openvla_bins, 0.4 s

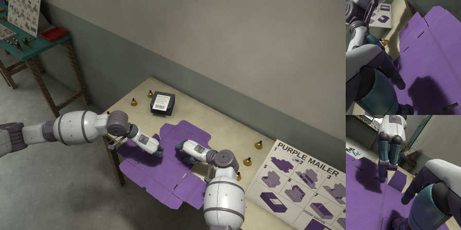R 44 192 1124, -37 34 86, -65 -76 2, 18, tips 22 32 153, 23 86 154, 8 54 93. L -89 177 1127, 20 40 89, -89 -30 33, 19, tips 21 -30 153, 23 -86 155, 9 -54 93. Base. Camera 1809, 3 -66 -75

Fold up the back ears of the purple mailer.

129 127 127 128 128 128 53 127 127 128 128 128 128 128 128 128 128 128 128 128 128 128 43 128 128 128 128 128 128 128 128 128 128 128 128
